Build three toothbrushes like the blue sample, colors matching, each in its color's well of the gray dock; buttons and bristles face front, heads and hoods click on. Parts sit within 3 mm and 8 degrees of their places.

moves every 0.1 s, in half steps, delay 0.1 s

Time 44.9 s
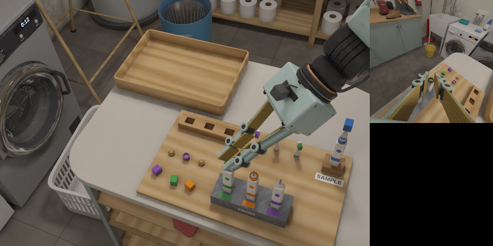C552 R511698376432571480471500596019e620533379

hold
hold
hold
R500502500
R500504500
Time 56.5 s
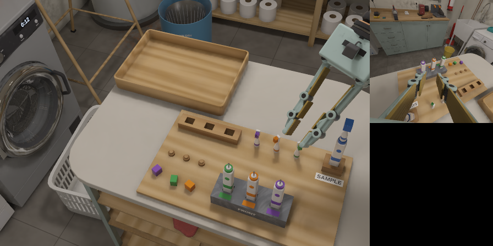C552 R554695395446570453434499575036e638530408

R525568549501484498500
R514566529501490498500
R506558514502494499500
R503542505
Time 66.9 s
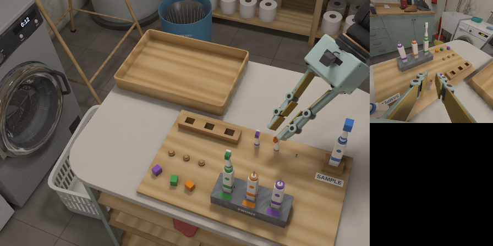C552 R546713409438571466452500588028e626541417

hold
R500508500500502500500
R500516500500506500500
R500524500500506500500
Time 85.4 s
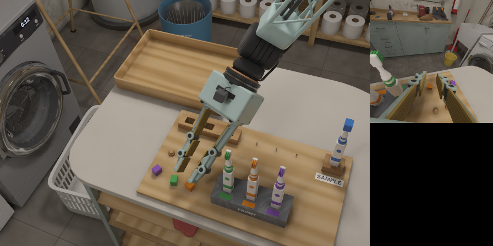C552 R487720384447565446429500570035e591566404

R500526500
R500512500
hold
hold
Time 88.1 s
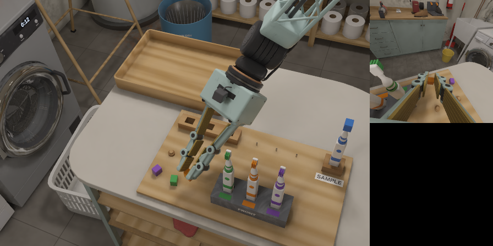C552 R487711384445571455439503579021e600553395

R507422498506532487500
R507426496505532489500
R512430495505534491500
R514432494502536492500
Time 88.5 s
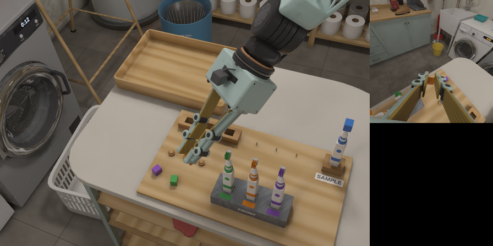C552 R489694383442577472461504592021e613538383

R516436494502536494500
R519436493501534496500
R524438488500534500500
R531442486500536500500
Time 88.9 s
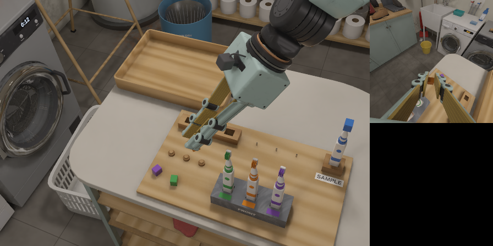C552 R493680382439579488487505599021e626527372

R541448483499536502500
R552458480498534501500
R564472475498534501500
R578490469496534499500
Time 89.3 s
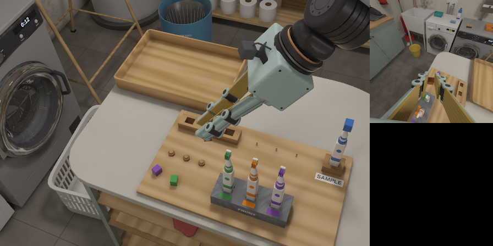C552 R503668378436577504514507599021e641518363

R583506466496532499500
R579532472497524497500
R565546478498518493500
R531544486499512496500
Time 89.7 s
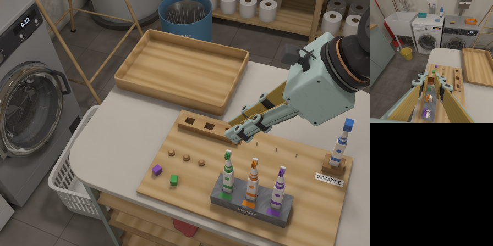C552 R519668372438577515535510593021e649515356

R527558493498508491500
R506540500
R502522501
R502508501
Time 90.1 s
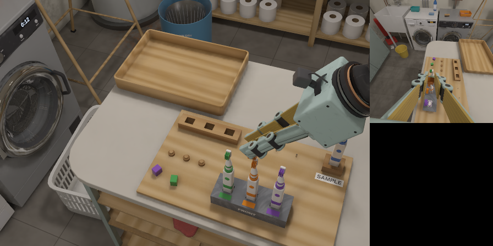C552 R523677371442579518540508591021e644517355

hold
hold
hold
hold
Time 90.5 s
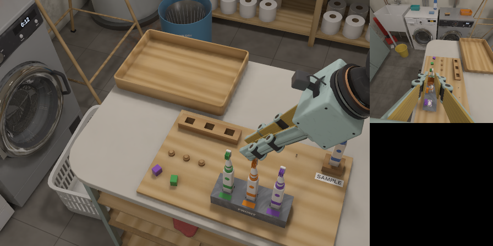C552 R523677371442580518540509591021e644517355

R501504498
R501508498
R501508496
R504506495
R504502495
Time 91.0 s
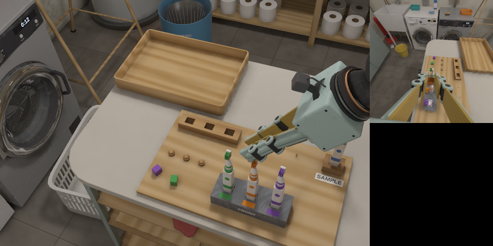C552 R523679370442580518540509591021e643517354

R504502495
R504504495505502504500
R504506495512502510500
R504506495516500515500
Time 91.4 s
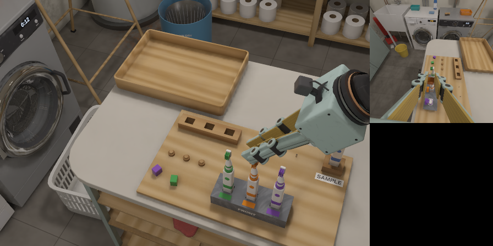C552 R524679369441578520541507591021e642518352

R503508497516500515500
R503508497514500515500
R502508499513500512500
R502504499508500509500
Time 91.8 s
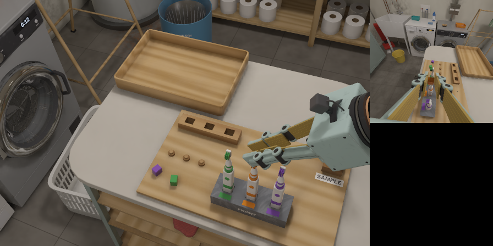C552 R525681368433568528540501592021e637520348

R500502500
hold
hold
R500504500
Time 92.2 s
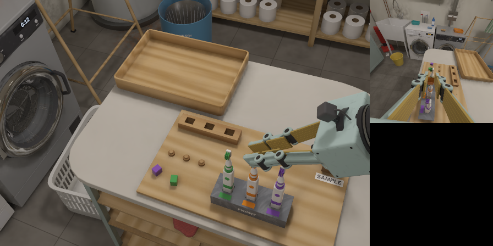C552 R525681368431566530540500592021e637520348

R500510500
R500514500
R500512500
R500510500
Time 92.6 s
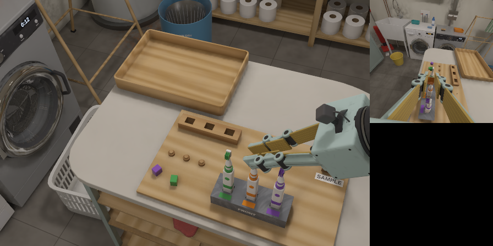C552 R525684368431566530540500592021e634522347

R500514500
hold
hold
hold
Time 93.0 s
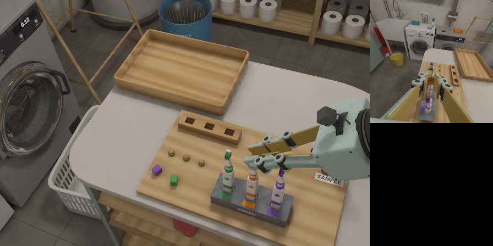C552 R525684368430565530540500592021e634522347

R498506499
R500500500
R498494499
R498492499
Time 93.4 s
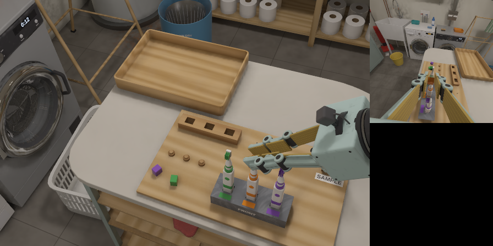C552 R525684368431566530540500592021e635522347

R500492500
hold
hold
hold
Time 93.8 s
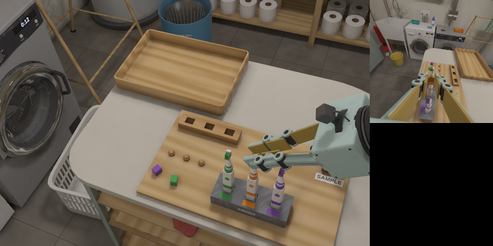C552 R525683368431566530540500592021e636521348

R500506500
R500508500500500500513
R500506500
R500502500
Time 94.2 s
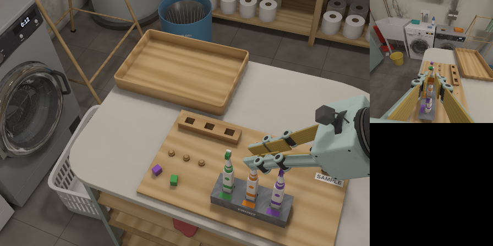C552 R525684368431566530540500592033e634522347

hold
hold
hold
R500484500
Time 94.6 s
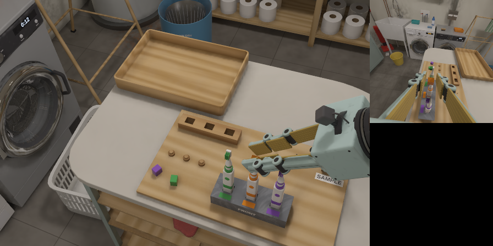C552 R525684368431566530540500592034e634522347

R498468501502500501497
R489460507502498501500
R471468512501494498500
R448484526502490492500
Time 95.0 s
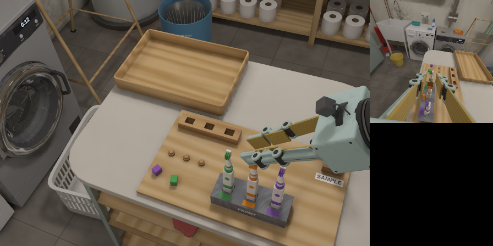C552 R522677369431566529538499593031e640519349

R429500535504486487500
R418518538503480482500
R420526539502474480500
R434524532501474484500
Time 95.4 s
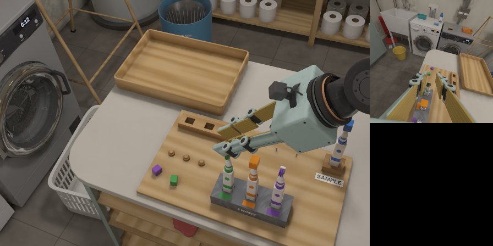C552 R505680377437574521524492597031e631523357

R448520526501476490500
R454516520500478492500
R448520522498474491500
R441524524497468491500
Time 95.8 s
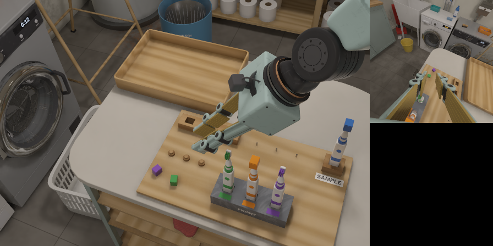C552 R494685383441580510505491600031e622529365

R440526526496466493500
R441524522495466496500
R442526520494464500500
R443532523491464502500
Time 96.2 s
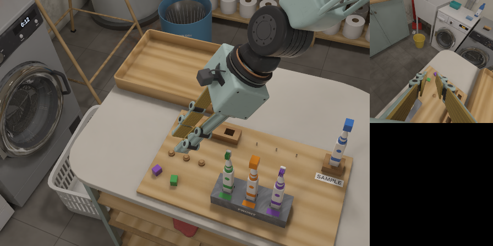C552 R482692388445583493478494597031e611539376

R447538524490464505500
R452546521491464510500
R454554520490464512500
R457560518490464514500
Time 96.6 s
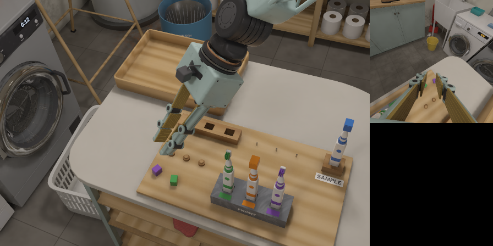C552 R472702393447581473453499588031e598553390

R464566516489468516500
R471572512489472516500
R481568507490478514500
R490562505491484510500
